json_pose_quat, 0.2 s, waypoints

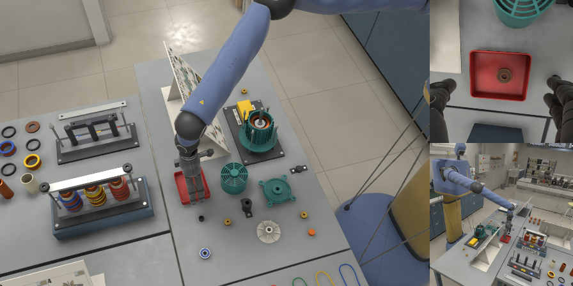R 931 -213 87, 0 -5 -100, -3 100 -5, 149, tips 0 -87 177, 15 85 179, -15 85 179. Base. Camera 1033 484 1357, -15 -54 -83, -96 27 0
{"arm": {"position": [0.931, -0.213, 0.087], "rotation": [0.002, 0.015, -1.000, 0.027], "gripper": 0.149, "thumb": [0.000, -0.087, 0.177], "index": [0.015, 0.085, 0.179], "middle": [-0.015, 0.085, 0.179]}, "base": [0.000, 0.000, 0.000]}

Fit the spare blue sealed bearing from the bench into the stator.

{"arm": {"position": [0.931, -0.204, 0.105], "rotation": [0.002, 0.032, -0.999, 0.026], "gripper": 0.130, "thumb": [0.000, -0.076, 0.177], "index": [0.015, 0.074, 0.179], "middle": [-0.015, 0.074, 0.179]}}
